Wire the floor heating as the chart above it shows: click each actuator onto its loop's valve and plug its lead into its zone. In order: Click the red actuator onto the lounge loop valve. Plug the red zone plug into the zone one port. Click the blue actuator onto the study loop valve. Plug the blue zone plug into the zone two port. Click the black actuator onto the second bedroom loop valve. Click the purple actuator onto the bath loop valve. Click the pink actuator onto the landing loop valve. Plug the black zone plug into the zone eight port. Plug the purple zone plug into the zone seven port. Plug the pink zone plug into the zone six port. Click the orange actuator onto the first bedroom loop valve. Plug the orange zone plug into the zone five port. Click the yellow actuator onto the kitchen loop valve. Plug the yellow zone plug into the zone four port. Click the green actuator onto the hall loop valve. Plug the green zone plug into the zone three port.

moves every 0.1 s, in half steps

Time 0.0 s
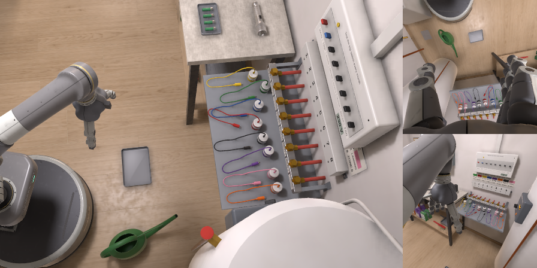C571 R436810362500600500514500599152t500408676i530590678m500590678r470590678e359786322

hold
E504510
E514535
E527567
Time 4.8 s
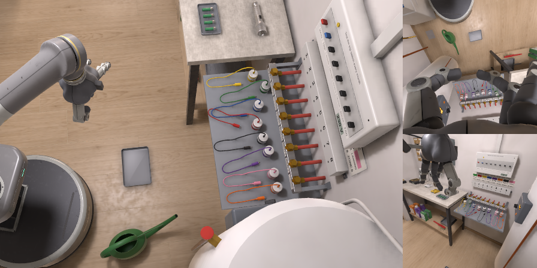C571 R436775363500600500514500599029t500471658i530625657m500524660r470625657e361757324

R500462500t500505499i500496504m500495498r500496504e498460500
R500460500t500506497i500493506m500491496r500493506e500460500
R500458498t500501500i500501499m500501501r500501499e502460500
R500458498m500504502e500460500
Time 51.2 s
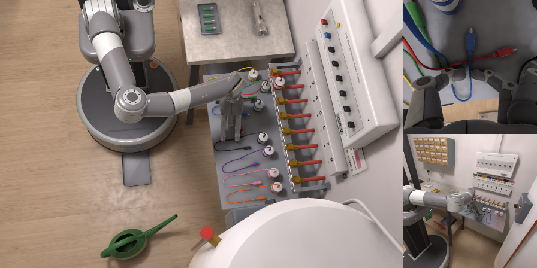C571 R560899403509599495497495400007t500481657i530624657m500512660r470625657e463806374

R499502498498500501500t500504500m500495500
Rt500504500m500495500
Rt500504500m500495500
Rt500504501m500495500
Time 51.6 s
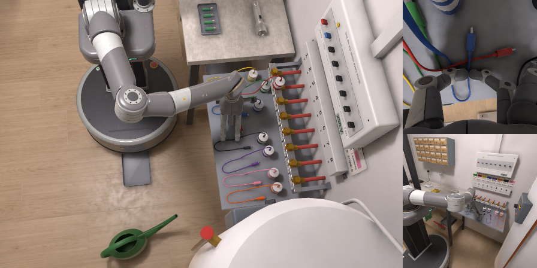C571 R560899403509599495497495400000t500485658i530624657m500507661r470625657e464806374

Rt500505500
Rt500503499m500495497r500499500
Rt500507496i500497503m500487492r500496503
Rt500511493i500493506m500481487r500493506
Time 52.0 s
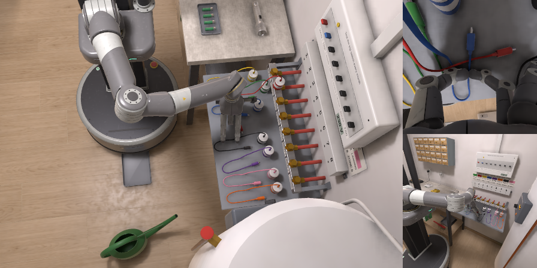C571 R560899402508599495497495400000t500486658i530624658m500506661r470623658e464806374

Rt500512493i500491508m500480487r500492506
Ri500492506m500481487r500492506
Ri500491506r500492506
Ri500494504r500492506
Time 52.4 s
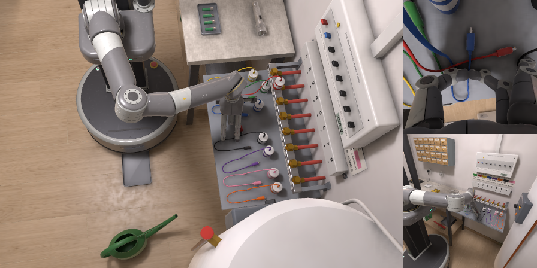C571 R560899402508599494497494400000t500487657i530611668m500505660r470618662e464806374

Ri500498501
Rr500492506
Ri500502499
R500502503r500492505
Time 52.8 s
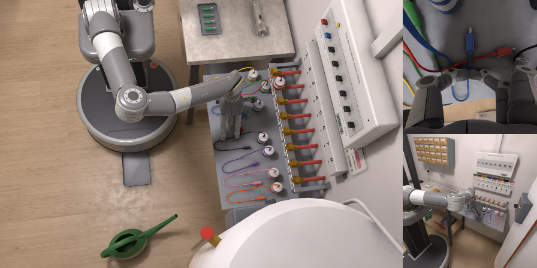C571 R560898402508599493497493400000t500487657i530606672m500505660r470616664e464805374

R498490504504502499500r500492505
R497478502504506499500i500501499r500492505
R490474497503514500500r500492505
R485476494502524499500r500492505
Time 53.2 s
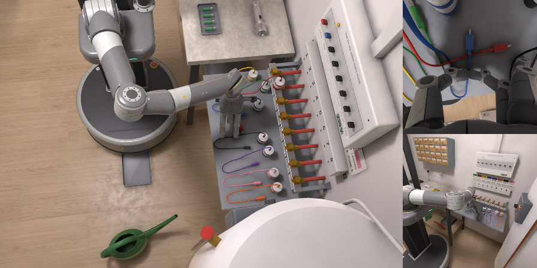C571 R559895402508599494493494400000t500487657i530606671m500505660r470609668e463802374

R482486486502530499500r500492505e483478498
R478494479500534500500r500492504e483482498
R477498475501536502500r500492504e486484498
R479498473501536502500r500494503
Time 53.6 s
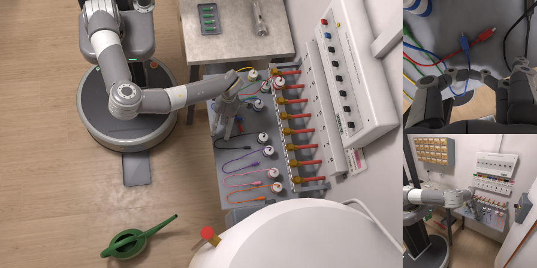C571 R554893398507599492466495406000t500487657i530603673m500505660r470598674e460797374

R480498475500534500500
R480498475500534500500
R479498473498536501500
R479500473498536501500e490486500
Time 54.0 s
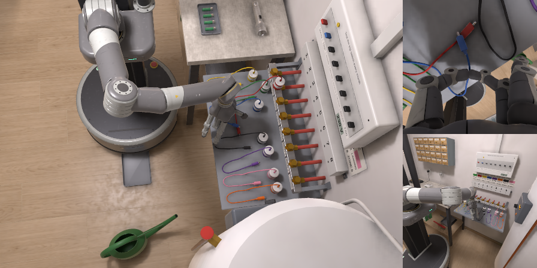C571 R550893392504599491442495419000t500487657i530603673m500505660r470595676e457792374

R484498477500534500500
R487498480500534500500
R489498483500536500500
R492498486500536500500
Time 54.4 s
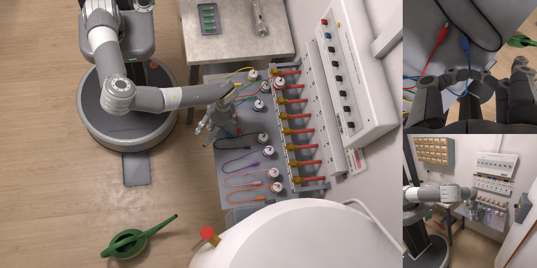C571 R546892388501599490422495438000t500487657i530603673m500505660r470595676e455788374

R494498489500536500500e505486506
R495498491500534500500e505486506
R495498491500534500500e508486507
R495498494500534500500e508486507
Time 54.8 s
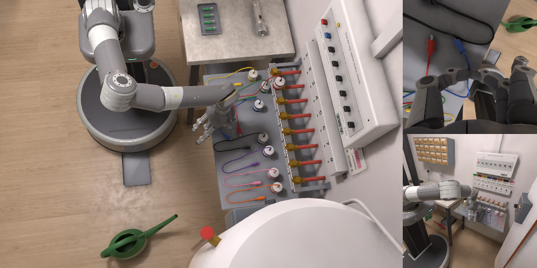C571 R545892385499599490408495462000t500487657i530603673m500505661r470595676e456785376

R497502502498530501500e512486509
R501508514498524501500
R504510528500516500500
R504512535500510500500
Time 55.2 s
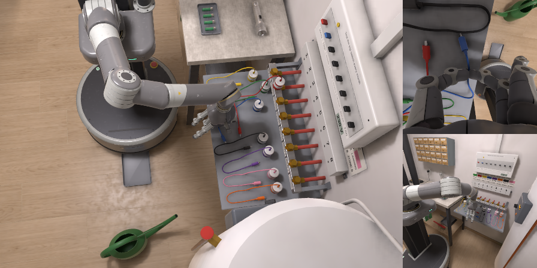C571 R545893387497599490402495479000t500487657i530603673m500505661r470595676e460782378

R504514535500506500500
R507514535500506500500
R506512533500506500500
R504510530500504500500e515506503
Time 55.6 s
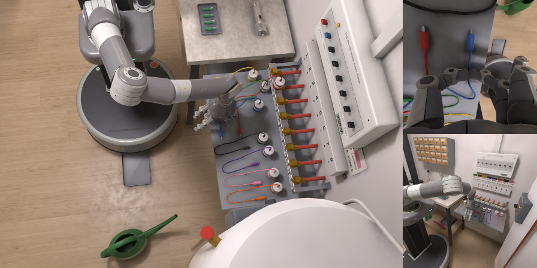C571 R547896396496599490401495485000t500487657i530603673m500505661r470595676e465782380

R502506519
hold
hold
hold
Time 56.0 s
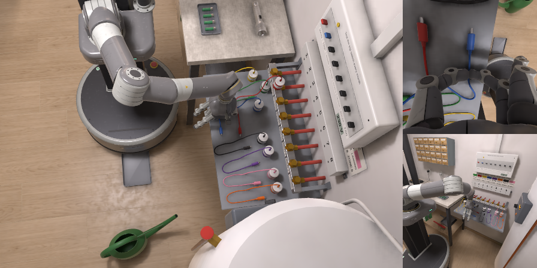C571 R547897398496599490401495486000t500487657i530603673m500505661r470595676e466783380

hold
Ri500506496
Rt500507495m500487490r500505497
Rt500497499i500513491m500502496r500517491
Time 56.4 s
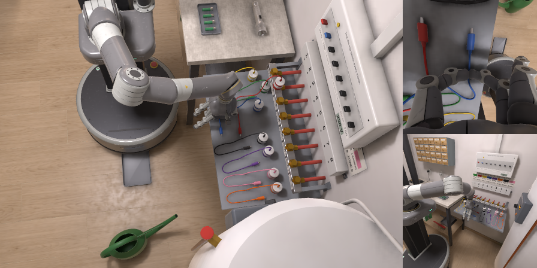C571 R547897398496599490401495486000t500487657i530605672m500505661r470596676e466783380

Rt500488502i500519486m500516499r500524485
Rt500487501m500519500r500520487
Rt500488501i500509493m500517501r500515488
Rt500494500i500505496m500507501
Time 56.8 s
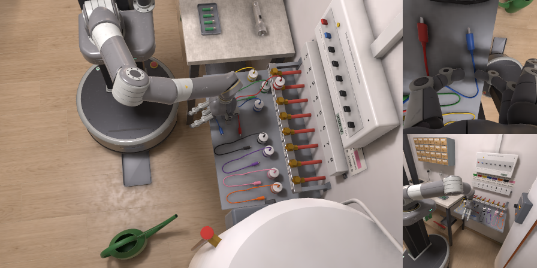C571 R547897398496599490401495486023t500476658i530621661m500522660r470620661e466783380

Rt500498500i500504496
R500500500
Ri500503497m500499500
Ri500505496
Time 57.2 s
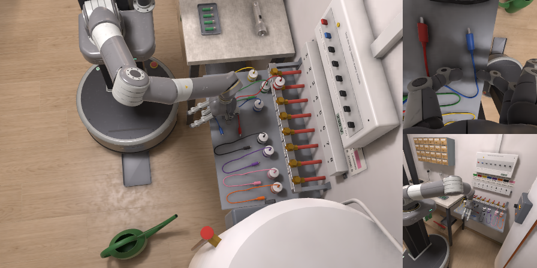C571 R547897398496599490401495486027t500474658i530621660m500524660r470625657e466783380

hold
Ri500503497
R500498500
R500484500
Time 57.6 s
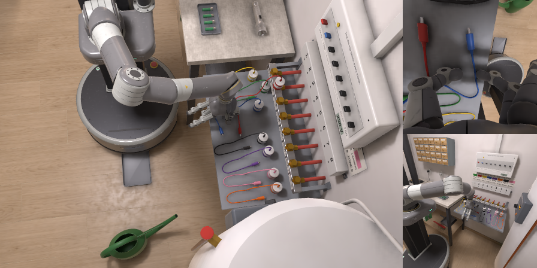C571 R547897398496599490401495486027t500474658i530625656m500524660r470625657e466783380

R501466502
R500450503494496499500
R499440506488490497500
R499446506481484495500e497454522
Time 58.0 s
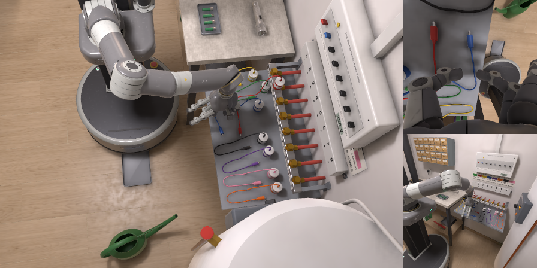C571 R547887399498599485402495482027t500474658i530625656m500524660r470625657e464774383

R498460504475480494500e499460521
R497474502472478494500e503466520
R497486502472478494500
R494500502473478491500
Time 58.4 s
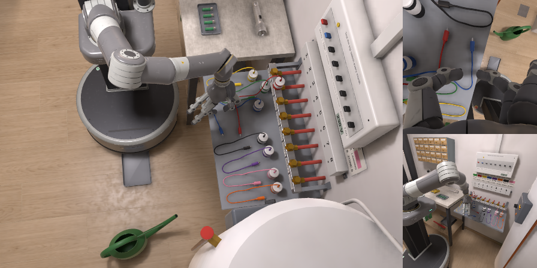C571 R547881399505595468405495469027t500474658i530625656m500524660r470625656e464766387

R494508502474478490500
R494514502476480489500
R496518501476480489500
R496518501480484490500e512512499
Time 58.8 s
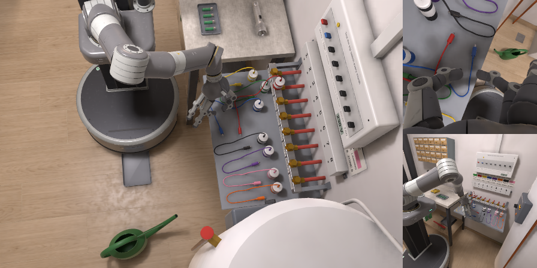C571 R546883399519586452411495455027t500474658i530625656m500524660r470625656e467764389

R497514502487488493500e506514495
R497508500493494495500e503506498
R500502500498498497500
hold
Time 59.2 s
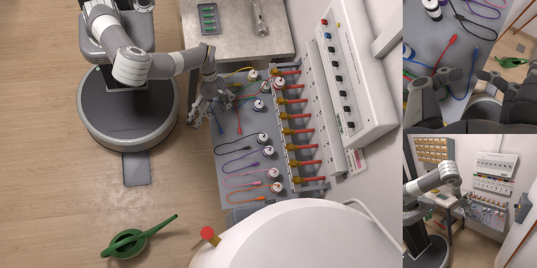C571 R546885399527580447414495449027t500474658i530625656m500524660r470625656e468766389

hold
R515504490501502502500t500498500m500502500
R534506478503506500500
R556512468506508501500
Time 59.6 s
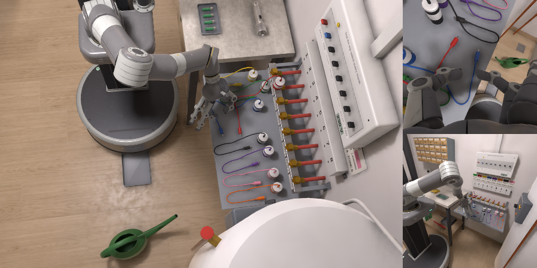C571 R550886396526581447413495451029t500473658i530625656m500525660r470625656e469768388

R570516463507510502500e531542494
R570518460507510502500e532548492
R563520463506508501500e532544495
R549522469e526538497
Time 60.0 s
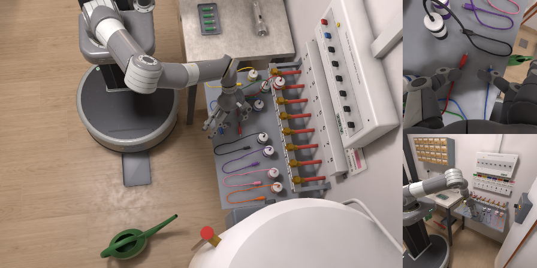C571 R565890388520584449410496457030t500472658i530625656m500525660r470625656e477777387

R535524477e520536497
R521526481500500500500
R510526484
R504526489
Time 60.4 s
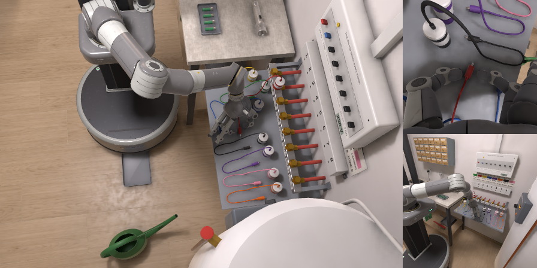C571 R570896383519584450410495458030t500472658i530625656m500525660r470625656e480784387

R501522494
R499514498r500498502
R498510501r500498502
hold
hold
